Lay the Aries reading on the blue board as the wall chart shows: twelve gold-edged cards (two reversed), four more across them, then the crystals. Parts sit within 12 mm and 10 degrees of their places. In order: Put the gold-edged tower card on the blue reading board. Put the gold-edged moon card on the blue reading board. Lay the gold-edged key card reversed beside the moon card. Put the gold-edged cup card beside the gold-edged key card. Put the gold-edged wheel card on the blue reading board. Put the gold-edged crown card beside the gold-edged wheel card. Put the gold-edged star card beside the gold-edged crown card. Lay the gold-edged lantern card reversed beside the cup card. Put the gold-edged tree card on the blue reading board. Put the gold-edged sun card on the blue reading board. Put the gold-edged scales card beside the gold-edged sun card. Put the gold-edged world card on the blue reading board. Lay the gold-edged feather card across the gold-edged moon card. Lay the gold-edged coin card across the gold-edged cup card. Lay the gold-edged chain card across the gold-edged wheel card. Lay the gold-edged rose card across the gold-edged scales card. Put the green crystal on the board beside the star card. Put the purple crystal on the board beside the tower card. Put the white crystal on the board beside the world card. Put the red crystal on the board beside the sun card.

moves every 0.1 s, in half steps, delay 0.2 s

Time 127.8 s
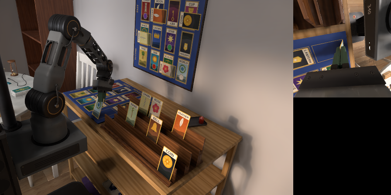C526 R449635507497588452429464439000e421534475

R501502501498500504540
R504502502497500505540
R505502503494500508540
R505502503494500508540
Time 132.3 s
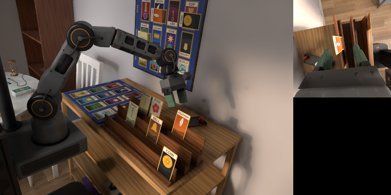C526 R545601442532587462424499435060e448539450

hold
hold
hold
hold
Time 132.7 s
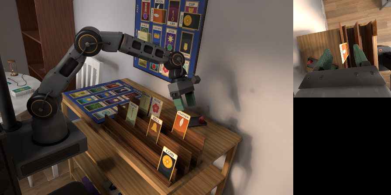C526 R550602441533586462424500435060e451541450

hold
R501526501500500500460
R500550500500500500460
R499560499500500500460
R495550497
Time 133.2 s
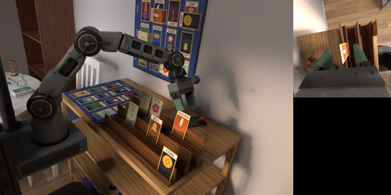C526 R550606441533586462424500434060e452542450

R492534494
R491518492
R491506492501500501460
R496500496500500500460
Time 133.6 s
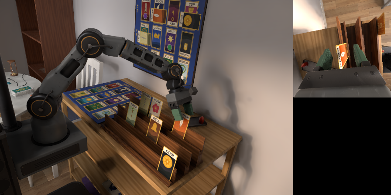C526 R549615440533586462424500434052e452542450

R499500499500500500461
hold
hold
hold
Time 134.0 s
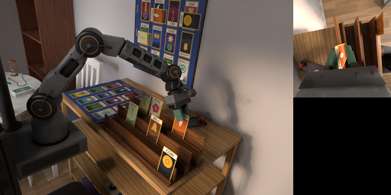C526 R548615439533587462424500434016e452542449

hold
hold
R500478500
R499452501
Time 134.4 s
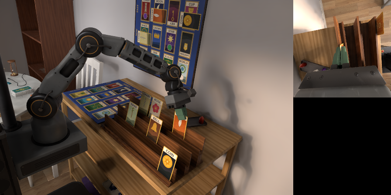C526 R548615439533587462424500434000e452542449

R494428503500498500500
R487418506
R471426518499496501500
R450442531499490501500
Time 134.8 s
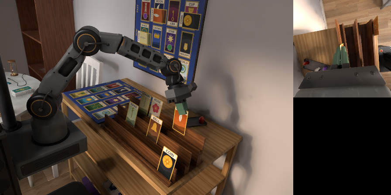C526 R547605439533587462425500434000e448539449

R426462550497484503500
R407472564496478504500
R398480578494472505500
R396484588494468505500
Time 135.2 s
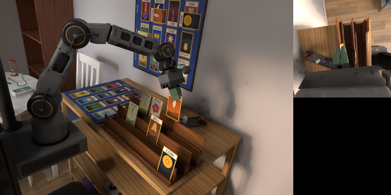C526 R535594447535586464431498428000e433531450

R400490595494464505500
R404494600493460507500
R409498605493458507500
R413502610491456505500
